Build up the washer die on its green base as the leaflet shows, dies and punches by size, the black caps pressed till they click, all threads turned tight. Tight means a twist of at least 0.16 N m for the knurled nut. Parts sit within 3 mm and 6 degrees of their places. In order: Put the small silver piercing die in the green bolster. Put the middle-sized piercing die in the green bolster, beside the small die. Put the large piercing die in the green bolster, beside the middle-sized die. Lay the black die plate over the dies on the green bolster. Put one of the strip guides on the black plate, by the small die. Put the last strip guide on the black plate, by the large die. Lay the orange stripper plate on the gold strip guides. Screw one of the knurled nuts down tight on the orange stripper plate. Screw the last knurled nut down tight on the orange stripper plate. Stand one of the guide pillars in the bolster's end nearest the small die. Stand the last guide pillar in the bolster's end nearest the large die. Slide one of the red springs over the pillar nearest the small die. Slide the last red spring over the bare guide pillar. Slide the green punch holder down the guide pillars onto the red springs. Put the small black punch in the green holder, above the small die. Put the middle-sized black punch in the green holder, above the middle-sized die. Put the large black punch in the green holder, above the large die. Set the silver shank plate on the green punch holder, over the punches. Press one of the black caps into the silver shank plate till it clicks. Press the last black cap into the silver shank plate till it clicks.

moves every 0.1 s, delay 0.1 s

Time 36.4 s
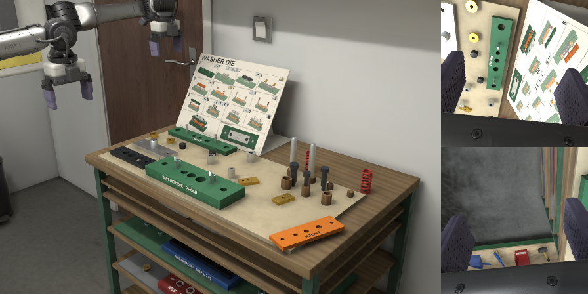C523 R397595546500600500568500573094e324559511 L449586661500600500568500573094e428554739

hold
R497502500500496500500 L497503495500504500500
R492505500500489500500 L493507487500511500500
R484510500500479500500 L486514475500521500500
R478514500500470500500 L480520464500530500500
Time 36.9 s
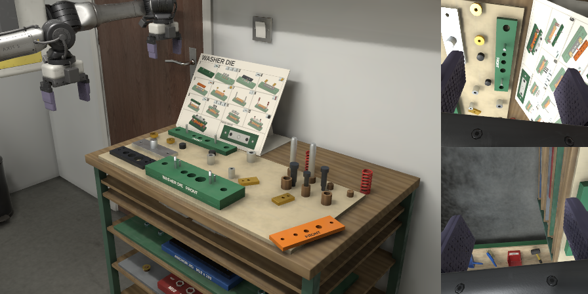C523 R394597546500600500556500583094e321560509 L447589656500600500579500562094e430553735

R474516500500465500500 L476523457500535500500
R473517501500464500500 L476524455500536500500
R473517501500464500500 L476524456499536500500e522489457
R473517501500464500500 L476524456499536500500e521492453
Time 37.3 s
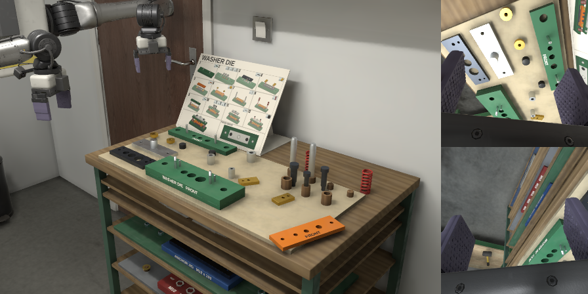C523 R383604546501600500507500600094e312565505 L437599638500600500599500514094e440549719

R473517501500464501500 L476523456500536500500e520495449
R473517500500463501500 L476524456500537500500
R473517500500464500500e476504493 L476523456499536500500
R473517501500464500500 L476523457499536500500
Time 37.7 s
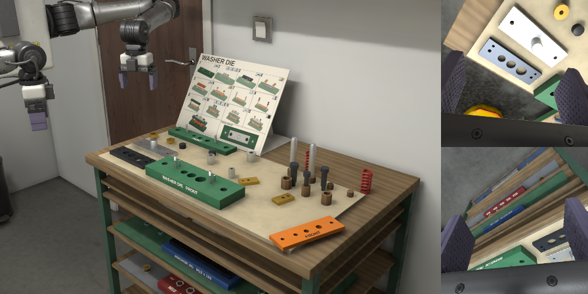C523 R371611546500600500456500590094e302568502 L427609619500600500592500462094e448548697

R477514501500469500500 L479520463500531500500
R483511500500477500500 L485515472500523500500
R491506501500487500500 L492508484500513500500
R497503501 L497503494
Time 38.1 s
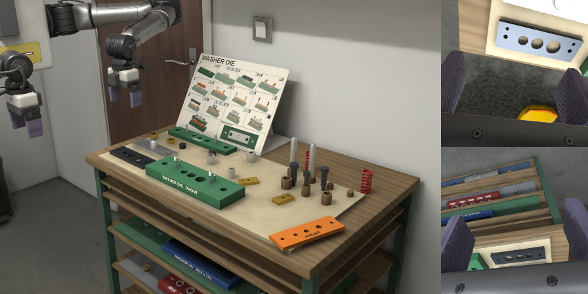C523 R364616546500600500428501569094e296569501 L420616607500600500574500432094e450550680

R500500501500499501500
hold
R500500500500500500500
R500500499 B501500502
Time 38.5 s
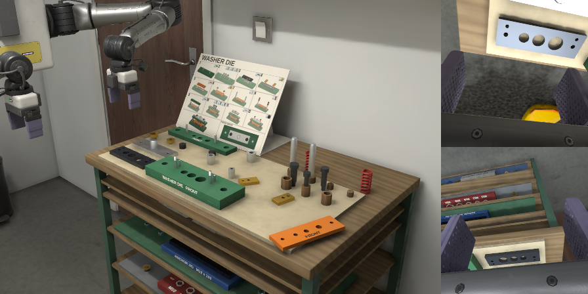C523 R364616546500600500427500568094e296569501 L420616607500600500573500432094e450550680

B504500506
B508500512
B513500518
B517500525
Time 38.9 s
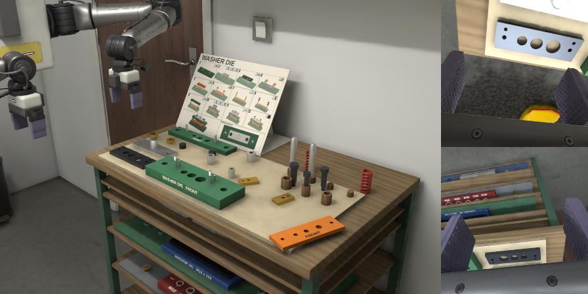C523 R368616546500600500425500566094e302569499 L423616608500600500576500434094e451550682

B522499531
B526498537
B531498542
B535496547
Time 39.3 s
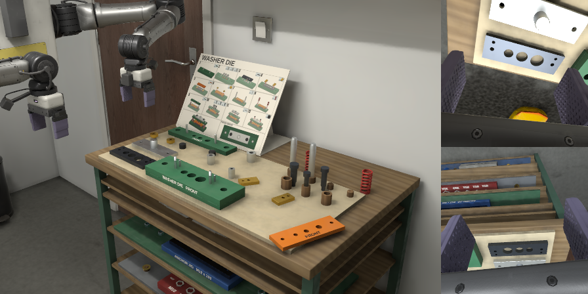C523 R385616545500600500418500558094e325569491 L433616613500600500582500443094e453550689

B540494553
B545492558
B549490561
B552486565
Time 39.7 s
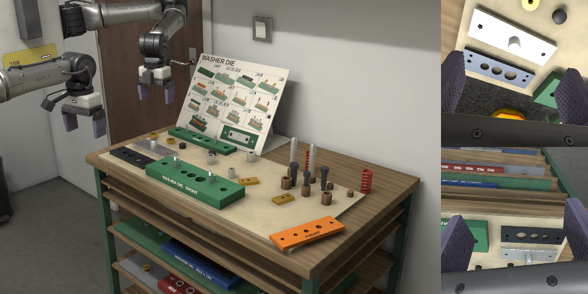C523 R413616545500600500410500544094e362569481 L449616619500600500590500457094e456550698

B555482569
B559478572
B562474575
B563469578
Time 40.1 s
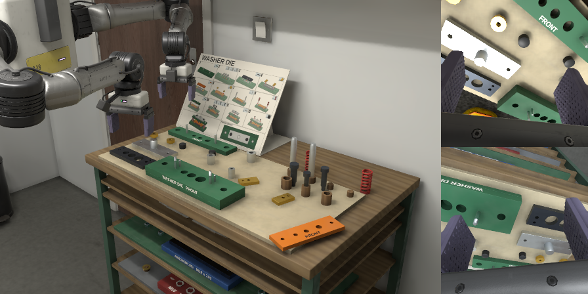C523 R445616545500600500403500524094e409569473 L465616625500600500597500477094e456550704

B563464580
B562460580
B562455582
B559451582
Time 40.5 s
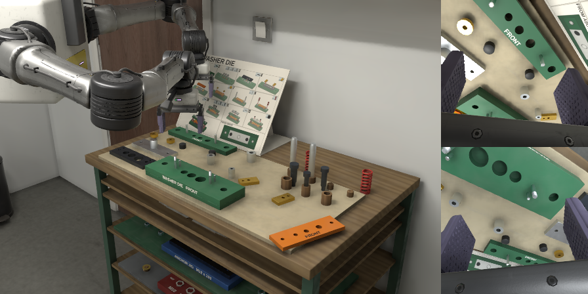C523 R479616548500600500400500501094e460569468 L479616630500600500600500500094e451550704

R500500500 B556447583
B553445582
B548443581
B543442579
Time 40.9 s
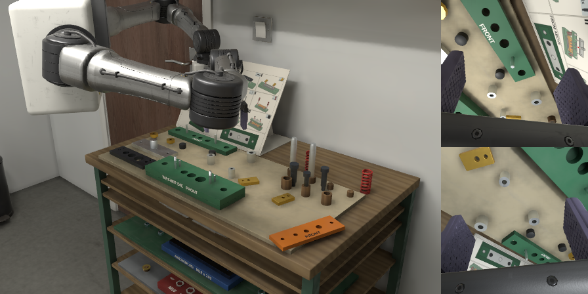C523 R507616552500600500403500477094e508569470 L488616632500600500597500524094e443550697

B538442577
B533443574
B528444572
B523446569
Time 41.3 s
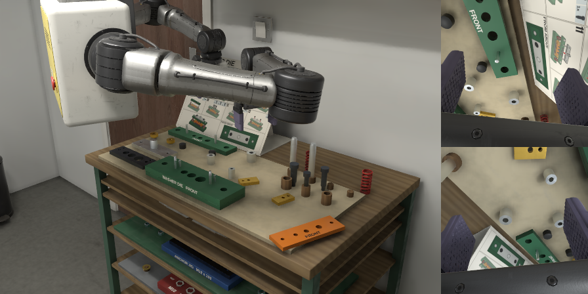C523 R525616556500600500409500458094e537569475 L490616631500600500591500542094e435550688

B519449565
B515454560
B512458556
B509461552
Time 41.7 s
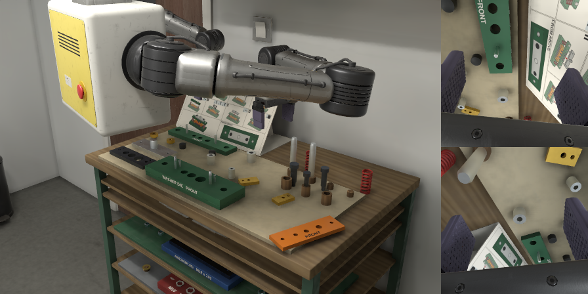C523 R537616561500600500420500441094e569569486 L488616627500600500580500560094e421550670

B506465547
B504470541
B503475535
B501480529
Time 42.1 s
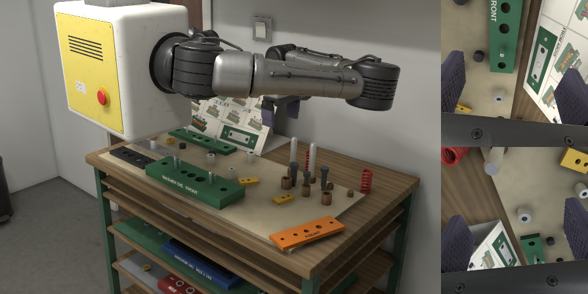C523 R541616565500600500428500431094e583569494 L484616624500600500572500569094e413550659

B500484523
B501488518
B501493511
B500497505
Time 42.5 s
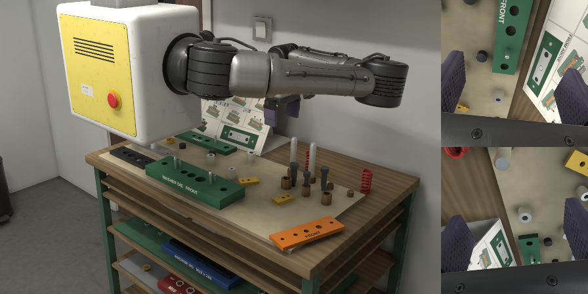C523 R543616566500600500431500427094e587569499 L482616623500600500568500573094e409550653

hold
hold
hold
hold
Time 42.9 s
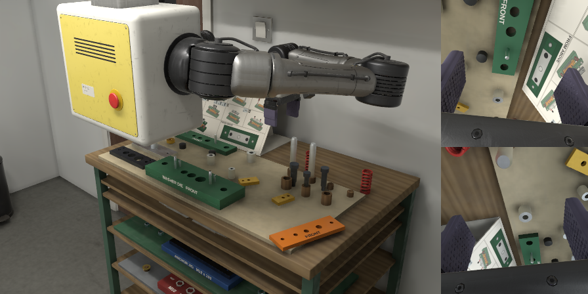C523 R542616567500600500432500427094e588569499 L482616623500600500568500573094e409550653

hold
hold
hold
hold
Re500498500 Le501498500
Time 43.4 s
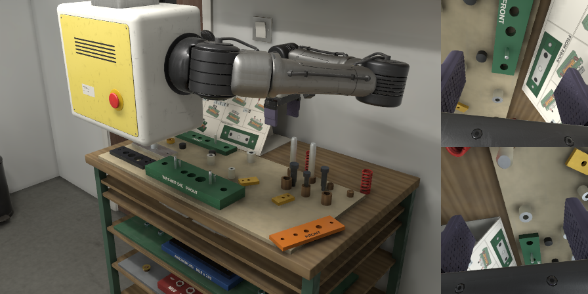C523 R542616567500600500432500427094e588569499 L482616623500600500568500573094e409550653

R500501500e500497500 L500501500e502496501
Re499496500 Le501496500
Re499496500 Le501496500
Re499495499 Le502495500
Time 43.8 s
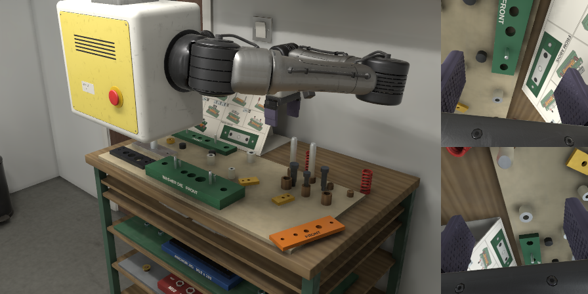C523 R542616567500600500432500427094e587568499 L482616623500600500568500573094e409549653

Re499494499 Le502493500
Re499492499 Le503492500
Re498492500 Le503492500
Re498491499 Le503491500
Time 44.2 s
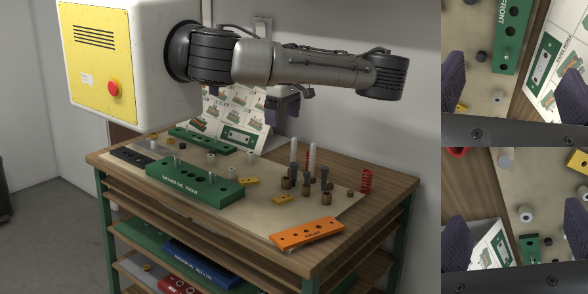C523 R542616567500600500432500427094e587564498 L482616623500600500568500573094e411545653

Re498491499 Le503491500
Re498490499 Le503490500
Re498489500 Le504490500
Re498490500 Le504491500
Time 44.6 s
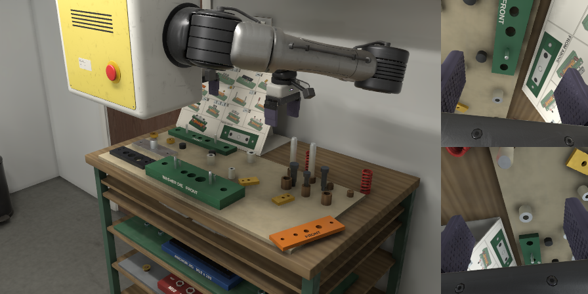C523 R542616567500600500432500427094e586560498 L482616623500600500568500573094e412541653

Re497492499 Le503492500
Re497491499 Le504491499
Re497489500 Le504490499
Re497489500 Le504490499
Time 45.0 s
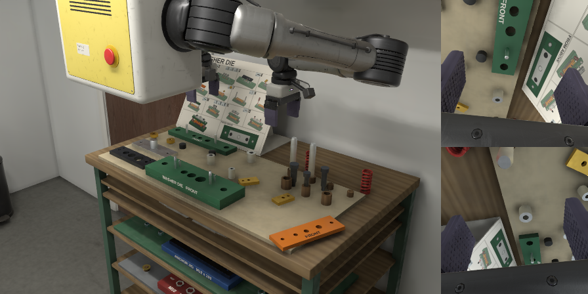C523 R542616567500600500432500427094e585556498 L482616623500600500568500573094e414537653

Re497489500 Le504490499
Re497489500 L500500500e504490499
Re496490500 Le504491498
Re496489500 Le504490498
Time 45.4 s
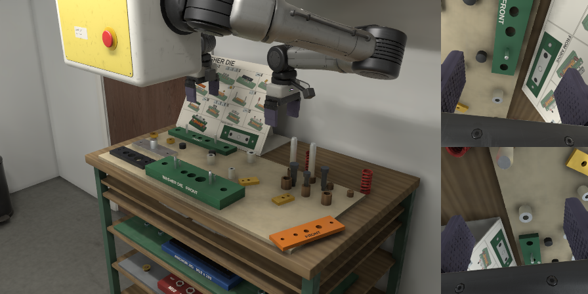C523 R542616567500600500432500427094e583552498 L482616623500600500568500573094e415533652

Re496488501 Le505490498
Re496488501 Le504490498
Re496489501 Le505490498
Re496489501 Le504490498
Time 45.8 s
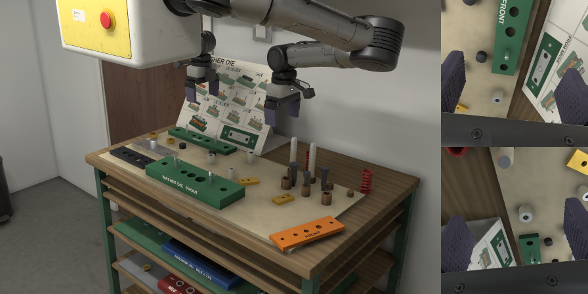C523 R542616567500600500432500427094e582547499 L482616623500600500568500573094e417529652

Re496490501 Le504492498
Re496492501 Le503493498
R500499500e497493500 L500499500e502494498
Re498494500 L500499500e502495499
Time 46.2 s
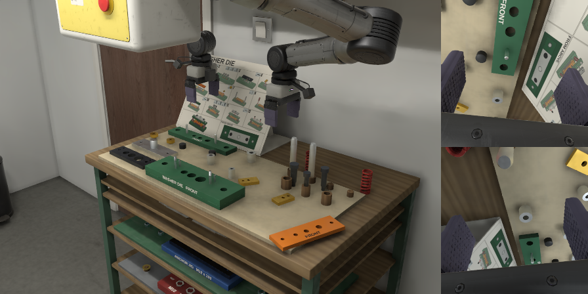C523 R542616567500600500432500427094e580543499 L482616623500600500568500573094e419526651

Re498495500 Le502496499
hold
R500499500 L500499500
hold
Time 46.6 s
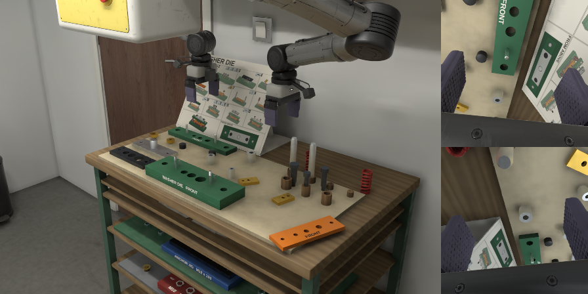C523 R542616567500600500432500427094e579542499 L482616623500600500568500573094e419525650

hold
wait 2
L500500499
L500501497
L501503494499501499500e498506498
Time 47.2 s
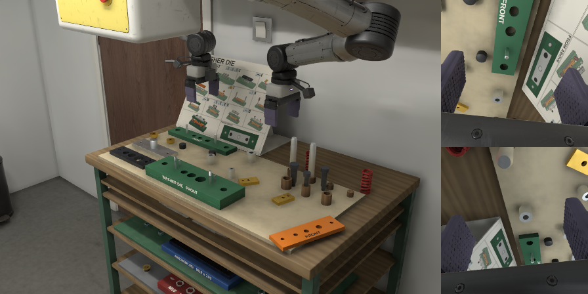C523 R542616567500600500432500427094e579542499 L482616623500600500568500573094e419525650

L501505490499502499500e496513496
L501508487498503499500e494518495
L502510484498504499500e494524493
L501510483498504498500e491526492
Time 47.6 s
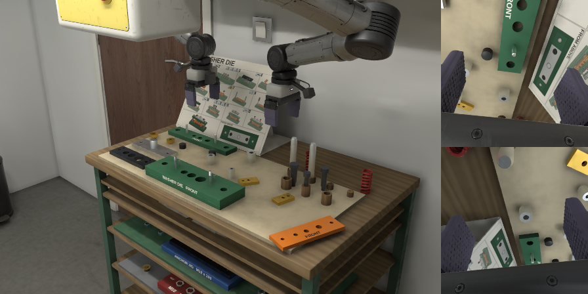C523 R542616567500600500432500427094e579542499 L483619617501600498571501570094e418533648

L500510482498503497500e488528490
L499511482498503497500e485531487
L498512482498502498500e484533485
L496512483499502498500e482534483
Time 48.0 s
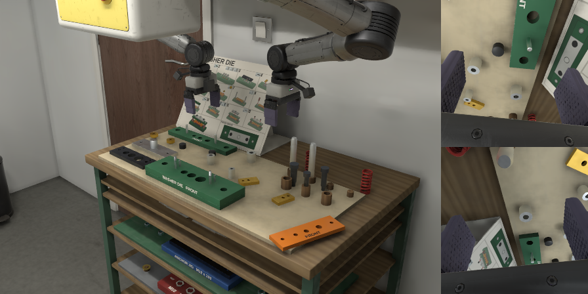C523 R542616567500600500432500427094e579542499 L483623611504600495574500567094e414542645

L493512486499501498500e479532481
L490512489e476531479
L487513492501499499500e476529478
L485512494501498500500e475526478
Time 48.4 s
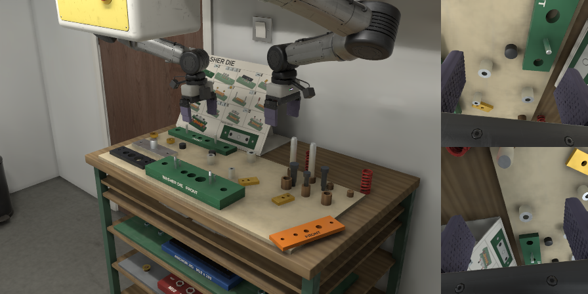C523 R542616567500600500432500427094e579542499 L479629605506600494574499567094e403558634

L483511497501497501500e475523478
L482511500502497502500e475520478
L480511501503498502500e476517478
L480509501502498502500e478513480
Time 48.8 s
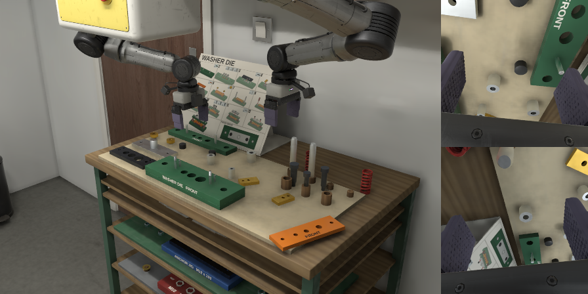C523 R542616567500600500432500427094e579542499 L471633604504600497572499570094e392567625

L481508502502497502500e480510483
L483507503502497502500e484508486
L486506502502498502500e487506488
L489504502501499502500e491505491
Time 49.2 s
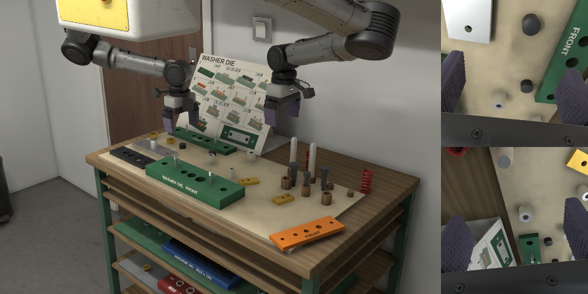C523 R542616567500600500432500427094e579542499 L464636605501600499569500572094e385570619

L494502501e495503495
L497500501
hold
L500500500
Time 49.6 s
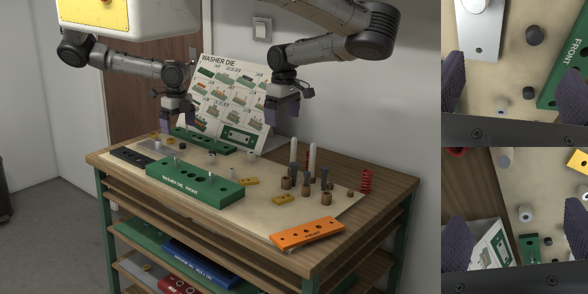C523 R542616567500600500432500427094e579542499 L462637605500600500569500572094e383571618

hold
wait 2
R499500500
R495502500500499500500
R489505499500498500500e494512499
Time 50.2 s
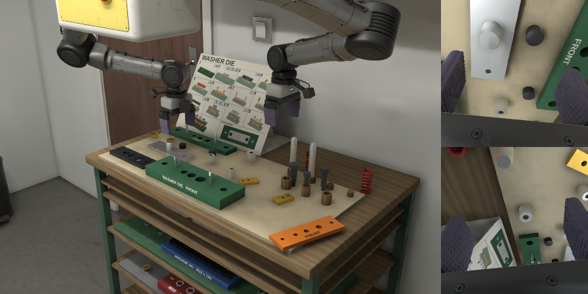C523 R542616567500600500432500427094e579542500 L462637605500600500569500572094e384571618

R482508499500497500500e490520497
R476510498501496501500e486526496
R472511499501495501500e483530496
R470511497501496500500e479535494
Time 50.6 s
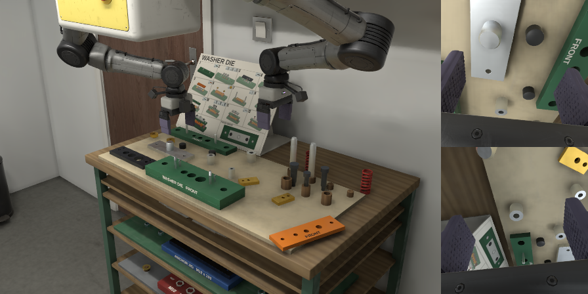C523 R534619566499600501435500424094e574552498 L462637605500600500569500572094e384571618

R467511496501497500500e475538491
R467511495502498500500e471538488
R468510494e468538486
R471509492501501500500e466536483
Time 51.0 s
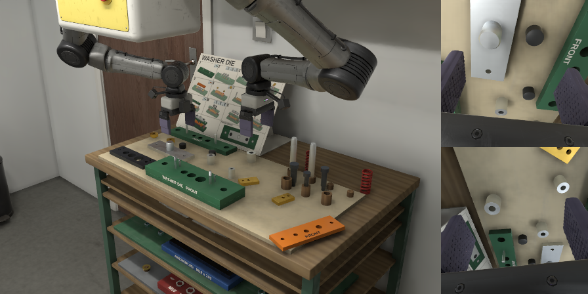C523 R521624564499600502439501421094e562568494 L462637605500600500569500572094e384571618

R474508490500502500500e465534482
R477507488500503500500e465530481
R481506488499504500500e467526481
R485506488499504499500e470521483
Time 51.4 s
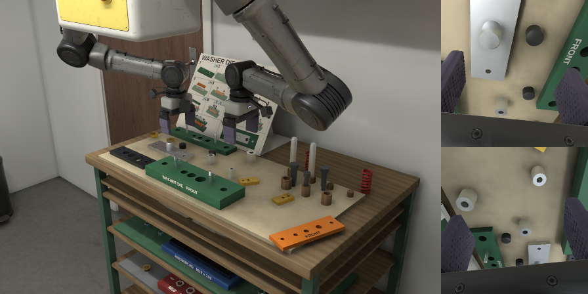C523 R510627560499600503436501423094e548581486 L462637605500600499569500572094e384571618

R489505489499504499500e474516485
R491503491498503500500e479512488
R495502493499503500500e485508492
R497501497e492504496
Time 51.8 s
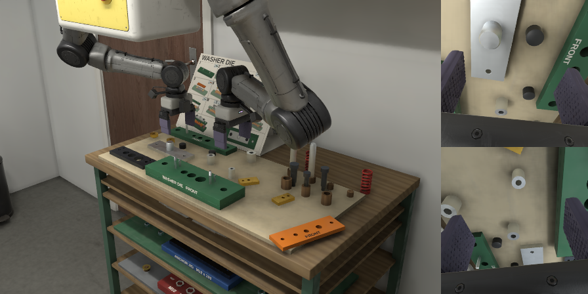C523 R506628556499600500432500427094e539586481 L462637605500600499569500572094e384571618

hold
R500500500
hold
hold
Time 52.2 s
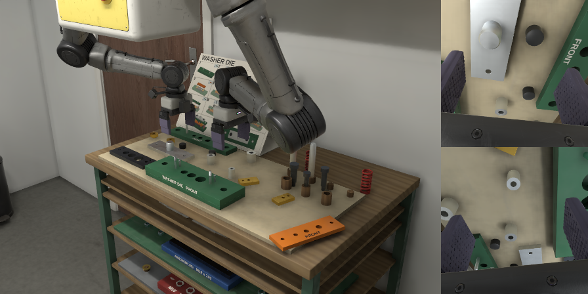C523 R505629555500600501431500427094e538586480 L462637605500600500569500572094e384571618

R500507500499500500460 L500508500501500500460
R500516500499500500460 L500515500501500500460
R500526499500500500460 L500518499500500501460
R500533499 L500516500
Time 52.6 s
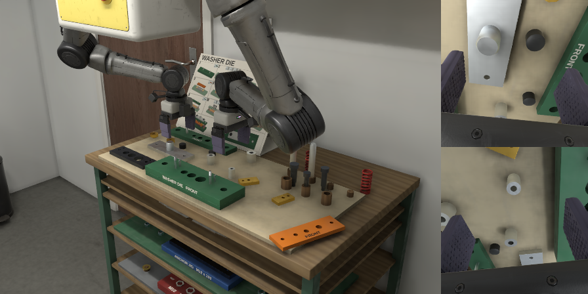C523 R505635555500600500431500427090e537587480 L462642605500600500569500572094e385572616

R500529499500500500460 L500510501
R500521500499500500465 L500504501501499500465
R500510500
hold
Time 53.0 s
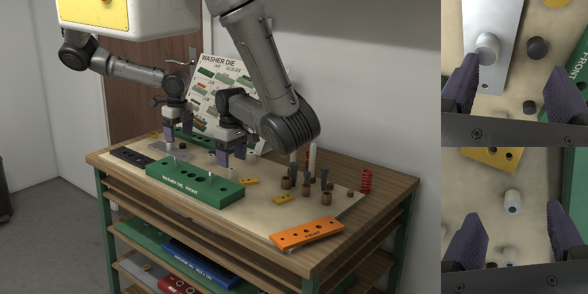C523 R505644555500600499431499427054e535588480 L462644606499600501568500573059e385573615

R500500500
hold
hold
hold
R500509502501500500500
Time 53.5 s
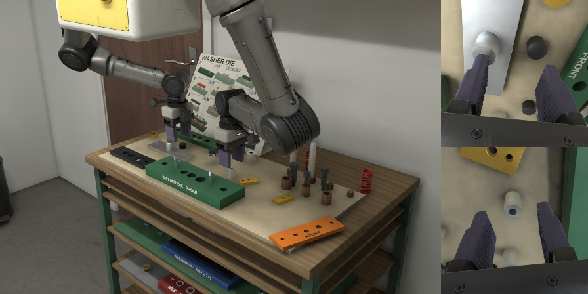C523 R505644555500600499431499427046e535588480 L462644606499600501568500573051e385573615

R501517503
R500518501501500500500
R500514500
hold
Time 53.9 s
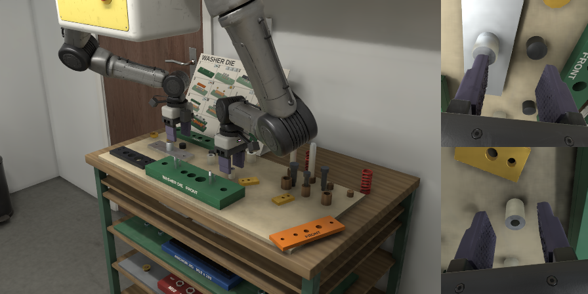C523 R506651556500600500431500427046e533589480 L462644606499600501568500573051e385573615

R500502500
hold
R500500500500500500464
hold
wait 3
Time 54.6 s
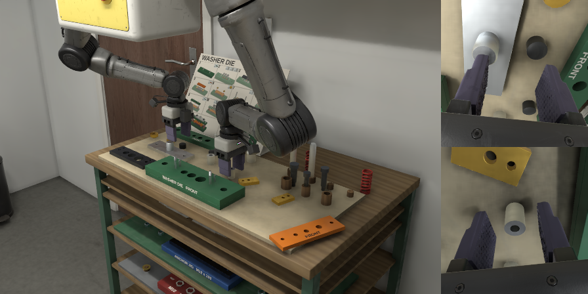C523 R505651556500600500431500427043e533589480 L462644606499600501568500573051e385573615

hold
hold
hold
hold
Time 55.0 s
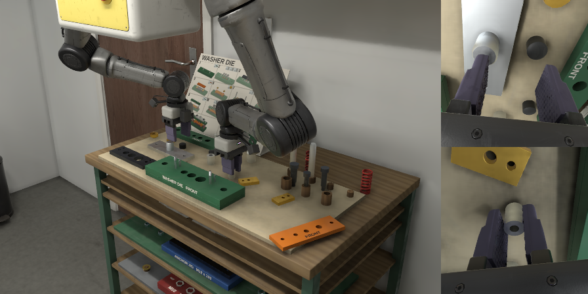C523 R505651556500600500431500427019e533589480 L462644606499600501568500573051e385573615

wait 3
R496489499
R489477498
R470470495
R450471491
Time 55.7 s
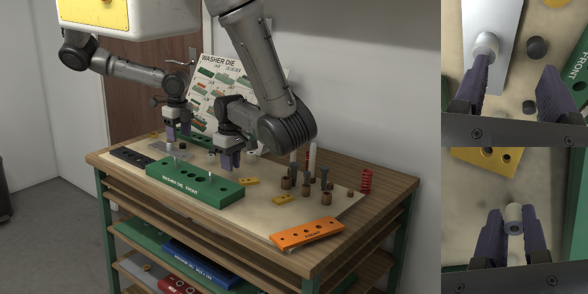C523 R503645555500600501431500428019e532589480 L462644606499600501568500573051e385573615

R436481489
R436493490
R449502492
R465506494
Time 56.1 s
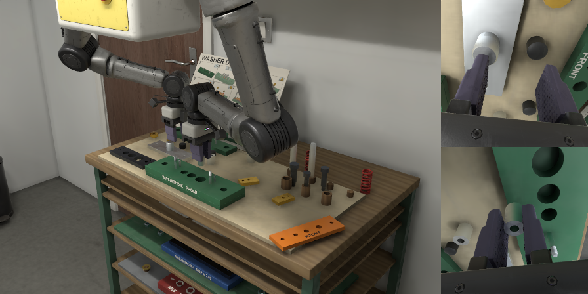C523 R477639551500600500431500427019e519594481 L462644606499600501568500573051e385573615

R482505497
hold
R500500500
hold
